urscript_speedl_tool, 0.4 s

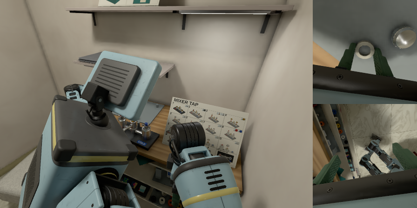R 83 470 284, 0 100 0, -33 0 -94, 110. L -286 664 1039, 0 100 0, 98 0 21, 38. Base. Camera 687, 1 51 86, 100 -1 0

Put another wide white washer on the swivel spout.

speedl(in_tool([0.000, 0.000, 0.000, 0.00, 0.00, 0.00]), a=5) # right
rq_move(0) # right
speedl(in_tool([-0.001, 0.001, -0.039, 0.00, 0.00, 0.00]), a=5) # left
rq_move(178) # left
set_base([0.000, 0.000, 0.000])
